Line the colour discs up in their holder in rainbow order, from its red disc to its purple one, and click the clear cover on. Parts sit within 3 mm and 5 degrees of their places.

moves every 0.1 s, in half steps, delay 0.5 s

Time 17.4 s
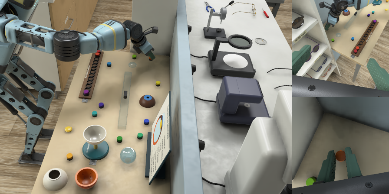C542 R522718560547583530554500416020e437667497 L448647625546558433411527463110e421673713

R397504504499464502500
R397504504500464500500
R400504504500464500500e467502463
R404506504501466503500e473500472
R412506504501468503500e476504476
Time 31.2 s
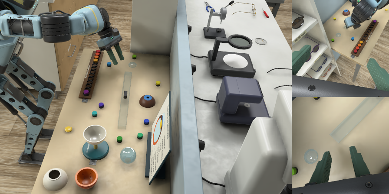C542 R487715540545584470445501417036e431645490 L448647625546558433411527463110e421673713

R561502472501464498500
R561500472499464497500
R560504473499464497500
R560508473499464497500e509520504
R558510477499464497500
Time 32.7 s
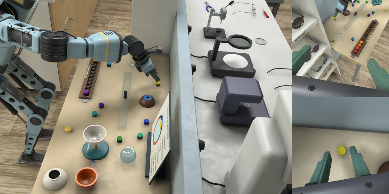C542 R529719521553583515526500403036e430659484 L448647625546558433411527463110e421673713

R506512502
hold
hold
R500500500500500500477
hold
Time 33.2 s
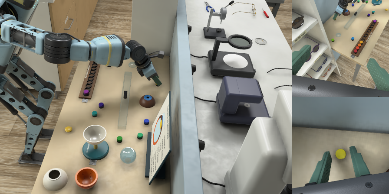C542 R531726521553583514526500403036e432664487 L448647625546558433411527463110e421673713

hold
hold
R500496500500498500500
R496474502500494500500
R489450505500488500492
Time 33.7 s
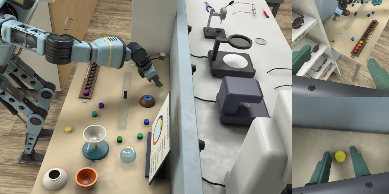C542 R532728522553583514526500403030e433665488 L448647625546558433411527463110e421673713

R463444515501478498500
R434454525500468500500
R418470531500464500500e457478446
R410484535500462500500e459486450
R406494537500462500500e460494455
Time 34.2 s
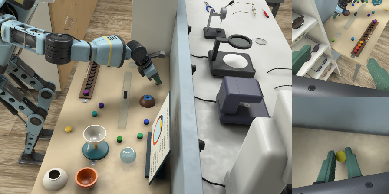C542 R532724522553583516529500404020e432664487 L448647625546558433411527463110e421673713

R407502535500464500500 Le501502498
R409500536502464501500
R406508534501462503500
R408498534500462500500e469498474
R406502534500464500500
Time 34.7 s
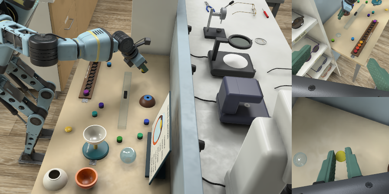C542 R512715530546583531557499418020e423658475 L448647625546558433411527463110e421673713

R407502535502464501500
R407504533501464503500
R411502530500464500500
R416506529500466500500
R431508525500472500500e492500494
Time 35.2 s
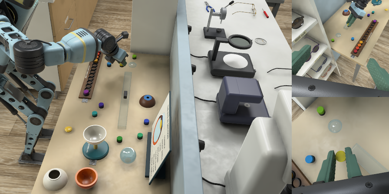C542 R487715540533583545582499442020e413659465 L448647625546558433411527463110e421673713

R449510518500480500500
R466510510502486501500
R481510506502490501500
hold
R499502502
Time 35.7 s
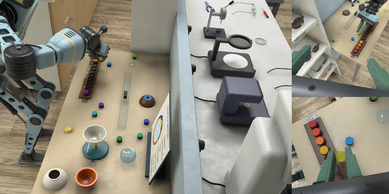C542 R463716549516583553596499472020e407661460 L448647625546558433411527463110e420673713

hold
hold
R498518499
R498532499
R500530500
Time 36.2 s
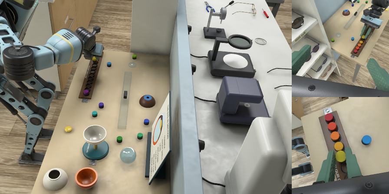C542 R456719551511583555598500481020e406662459 L448647625546558433411527463110e421673713

R500522500
R500514500
R501510498500500500516
hold
hold
hold
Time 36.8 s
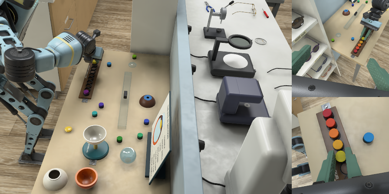C542 R456724551510583555598500481020e406664459 L448647625546558433411527463110e421673713

R500496500
R503476502497504501500
R511456505497510501500
R533454516500520500500e519472515
R555464526500530500500
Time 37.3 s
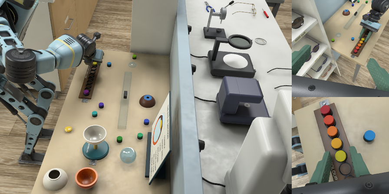C542 R456726551510583555598500481036e406665460 L448647625546558433411527463110e421673713

R570478532499534502500
R574490534499534502500
R574496534499534502500
R575500533497536501500
R575502533498536499500e549482556
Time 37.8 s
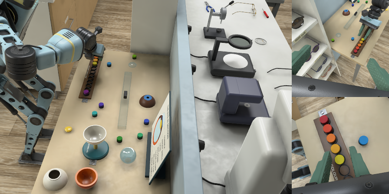C542 R460719552515583553596500473036e408661461 L448647625546558433411527463110e421674713

R574504534500534500500
R572508533499534502500
R567514530497532501500
R552516524498526499500
R535516517500520500500
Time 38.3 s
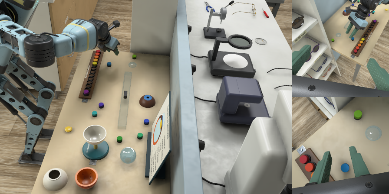C542 R480716561530584544582501443036e422656474 L448647625546558433411527463110e421674712

R517510507
hold
hold
hold
R500500500
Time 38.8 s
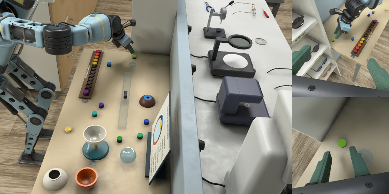C542 R498718570541585533562500421036e433655490 L448647625546558433411527463110e421673713

R507512505
R516536511500502500500
R520544514
R515536510e511516520
R508520506e505504511
hold
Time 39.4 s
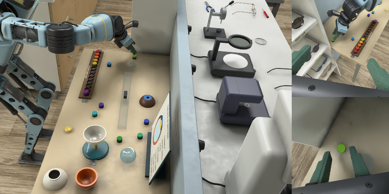C542 R500719571543585531558500419036e434656492 L448647625546558433411527463110e421673713

R500500500
R500500500500500500477
hold
hold
hold
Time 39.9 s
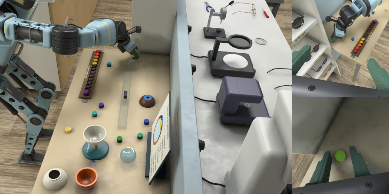C542 R504728573543585530558500418036e437660497 L448647625546558433411527463110e421674713

R500496500500498500500
R497476501500494500492
R491452496500490500500
R467446482500480500500
R444454466500472500500
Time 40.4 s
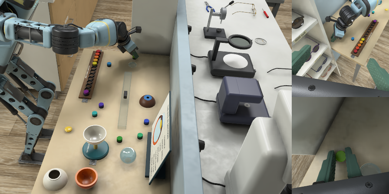C542 R504728573543585530558500418020e437660497 L448647625546558433411527463110e421674713

R429470455500466500500
R422484451500464500500e453498428
R419496451500466500500e447500429
R419502451500466500500
R419504451499466502500
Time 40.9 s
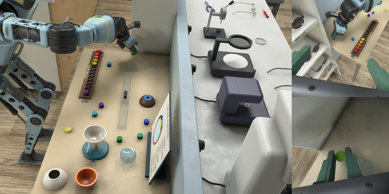C542 R501720572540585534565500424019e434657492 L448647625546558433411527463110e421674713

R418504450499466502500
R423504454500468500500
R429508458502470501500
R444510466501474503500
R458512473499480502500
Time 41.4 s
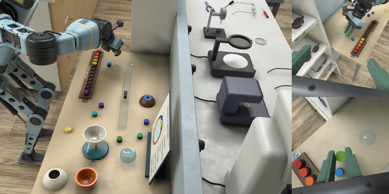C542 R480715559528585545585499448019e420656472 L448647625546558433411527463110e421673713

R473512483500488500500
R484512491500492500500
R493508495
hold
hold
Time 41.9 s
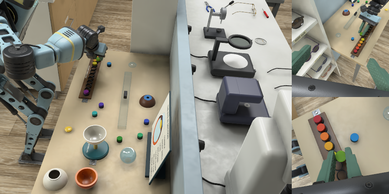C542 R460717547514585551597500475019e405661459 L448647625546558433411527463110e421673713

hold
R500514500
R498530499e503504502
R498530499e503502502
R500522500
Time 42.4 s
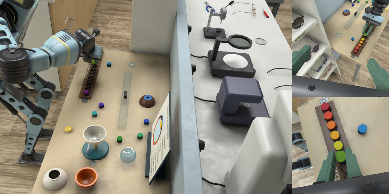C542 R456719544510585552598500481019e402663457 L448647625546558433411527463110e421673713

R500514500
R500508500500500500517
hold
R500502500
hold
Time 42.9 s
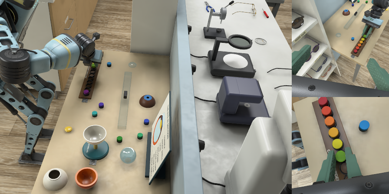C542 R456724544510585552598500482019e402663457 L448647625546558433411527463110e421674713

R501496498
R502478497500506500500
R505462493500514500500
R510460482500524500500
R516466470500532500500
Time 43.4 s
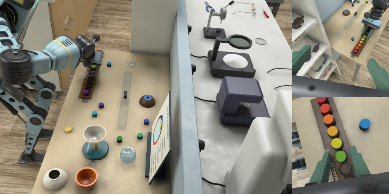C542 R455726544510585552598500482037e403664457 L448647625546558433411527463110e421673713

R520478460500536500500
R521486456498538499500
R522492454498538499500
R523494453500536500500
R523496453500536500500
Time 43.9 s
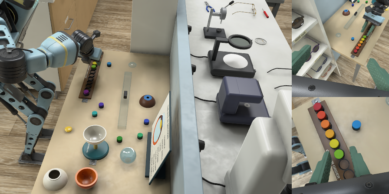C542 R457719541517585550595500468037e400662456 L448647625546558433411527463110e421674713

R524498451500538500500
R523500450501538498500
R521500452498536499500e483498493
R521500452498536499500e489496495
R521500452500538500500e490498498
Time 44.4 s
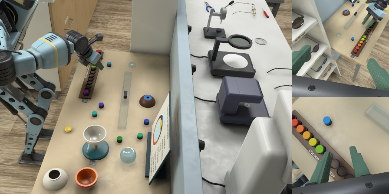C542 R463715529534585541578499437037e392662452 L448647625546558433411527463110e421674713

R520502450500538500500
R523500450498536499500
R520502450498536499500
R520500450500538500500
R520500450500538500500
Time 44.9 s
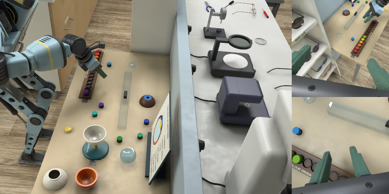C542 R469715515547585526550499414037e386662450 L448647625546558433411527463110e421673713

R520502450498536499500
R520502450498536499500
R518500449501538498500
R518500449501538498500
R518500449500536500500e515492503
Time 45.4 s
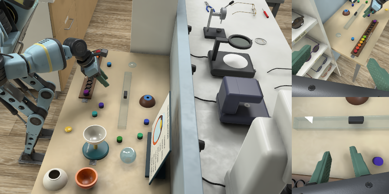C542 R475715501553584508516499401037e385663449 L448647625546558433411527463110e421673713

R518500449500536500500e517490507
R517500451498538499500
R517502451498538499500
R517502451500536500500
R515500450500536500500
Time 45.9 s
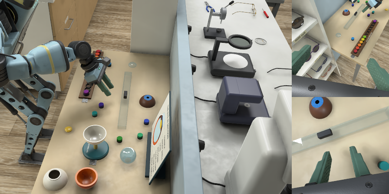C542 R480716487553584489481499402037e387663450 L448647625546558433411527463110e421673713

R514500451500538500500
R516500453500538500500
R516502453500536500500
R514502451498536499500
R514502451498538499500e529492515
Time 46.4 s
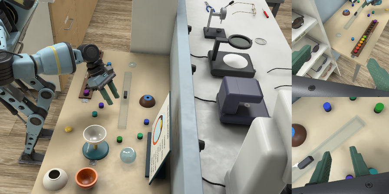C542 R484716473546584470448499415037e391662452 L448647625546558433411527463110e421673713

R514502451500538500500
R514502451500536500500
R513504453500536500500
R513506453500536500500
R513508453498536499500
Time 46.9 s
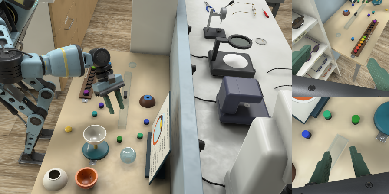C542 R488716459533583456421499439037e398662455 L448647625546558433411527463110e421673713

R511510456498536499500
R508512467500530500500
R505512479500520500500
R501506488500510500500
hold
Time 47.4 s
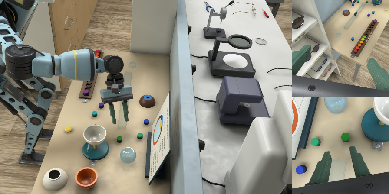C542 R492717446516583447404499471037e407661460 L448647625546558433411527463110e421673713

R500500500
hold
hold
hold
R493512495
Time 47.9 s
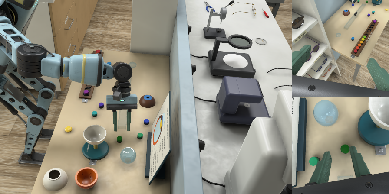C542 R493719439505583445400499491037e414663466 L448647625546558433411527463110e421673713

R486522488
R489526485
R496526485
R501524488
R501522491
R502512494
hold
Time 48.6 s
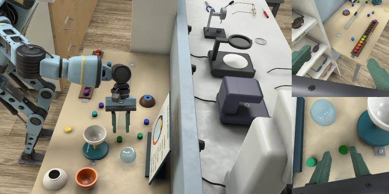C542 R491722438505583445400499490037e413664465 L448647625546558433411527463110e421673713

R500500500
R500500500500500500477
R500500500
hold
hold
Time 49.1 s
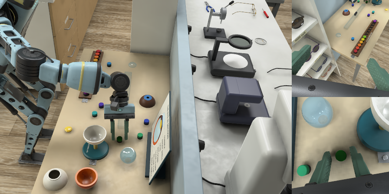C542 R491728435505583445400499490037e413667464 L448647625546558433411527463110e421673713

R499496502
R498470506500500500492
R494444515498498499500e487470491
R482440546500496500500
R470456579500494500500
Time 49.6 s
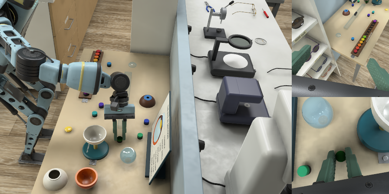C542 R491728435505583445400499490020e413667464 L448647625546558433411527463110e421673713

R464476597500494500500
R461490602500494500500
R461498605502494501500e498492499
R461502605501494503500e507488505
R461502605501494503500
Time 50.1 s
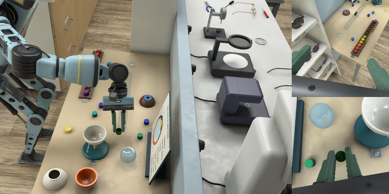C542 R489718440506583445401500489019e410662462 L448647625546558433411527463110e421673713

R461502605502494501500
R461504605502492501500
R460504606502492501500
R460504606500494500500
R461504605500494500500e543486540
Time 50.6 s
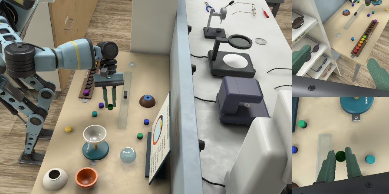C542 R479715468510583445402500482019e408659461 L448647625546558433411527463110e421674713

R462504603501494503500e549468551
R462502603501494503500e549456563 Le498500503
R462504600502494501500e547454569
R465506593500494500500e542462569
R472506578500494500500e537482562
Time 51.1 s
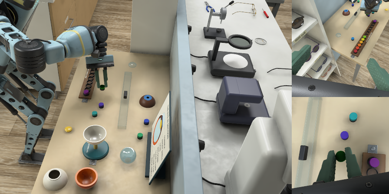C542 R469715497514583446403501475019e415659467 L448647625546558433411527463110e421674712

R477510562e531500551
R484512540502498501500e519502533
R491514523502498501500e511504520
R496508509e505508506
Re502504501
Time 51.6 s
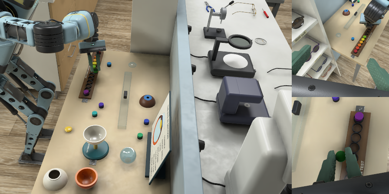C542 R459716525517583447405500469019e428649484 L448647625546558433411527463110e421673713

hold
hold
R500514500
R499526502
R499528502
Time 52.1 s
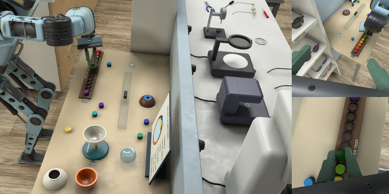C542 R455719535518583447406500467019e433649492 L448647625546558433411527463110e421673713

R500522500
R500514500
R500508500500500500517
hold
hold
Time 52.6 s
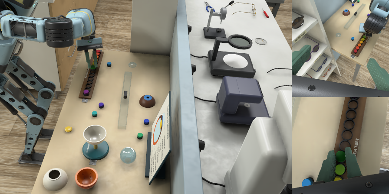C542 R455722535518583447406500467019e434651493 L448647625546558433411527463110e420673713

R500500500
R501496498
R503474495500496500500
R510452485500494500500
R524452458500490500500
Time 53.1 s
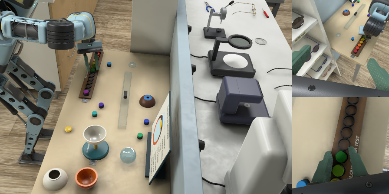C542 R455726535518583447406500467037e434653493 L448647625546558433411527463110e420673713

R541464431500486500500e456476438
R549480415500484500500e451488434
R552490414500484500500e449498433
R552496414500482500500
R552502414498482499500
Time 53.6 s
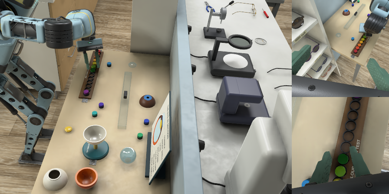C542 R456720534519583448406500465037e432650491 L448647625546558433411527463110e420673713

R553502413499484497500
R553500413501484498500e455512456
R551500413500484500500e461508465
R552500414498482499500e466510472
R552502414498482499500e472510478
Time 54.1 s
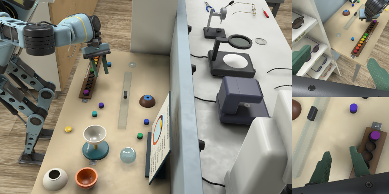C542 R469715512526583452413499451037e419648473 L448647625546558433411527463110e421673713

R551504413501484498500
R552502414501484498500
R552500414500484500500
R552502414500482500500
R554502416499482497500e504506501
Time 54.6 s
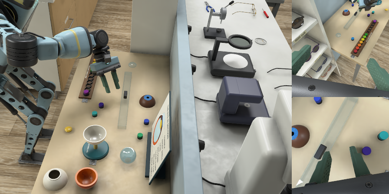C542 R483715487534583456422500438037e408652462 L448647625546558433411527463110e421673713

R553506417499484497500
R551510423500484500500
R544516440500486500500
R533516462501490498500
R517512483
